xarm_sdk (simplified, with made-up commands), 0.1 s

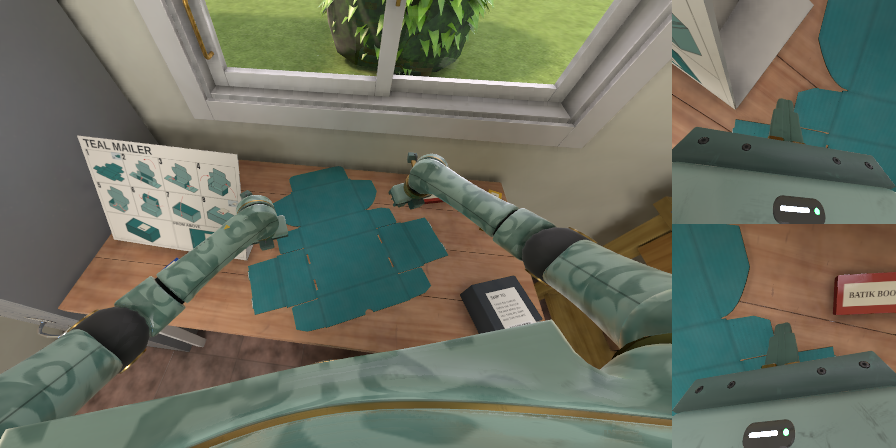R 560 -298 48, 34 1 -94, 12 -99 4, 0. L 500 113 49, 33 9 -94, 13 -99 -5, 0. Base. Head -10 56. Camera 109 -12 671, 55 -10 -83, -17 -98 0
right.set_servo_cartesian([560.1, -298.0, 47.7, 177.6, -19.7, 8.0])
right.set_gripper_position(0)
left.set_servo_cartesian([500.4, 113.3, 48.6, -176.9, -19.7, 6.4])
left.set_gripper_position(0)
base.move(0.0, 0.0, 0.0)
head.move(-10.1, 56.3)

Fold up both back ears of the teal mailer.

right.set_servo_cartesian([560.8, -296.1, 21.2, 177.6, -19.6, 8.0])
right.set_gripper_position(3)
left.set_servo_cartesian([499.4, 111.4, 24.1, -176.9, -19.8, 6.3])
base.move(-0.1, 0.0, 0.0)
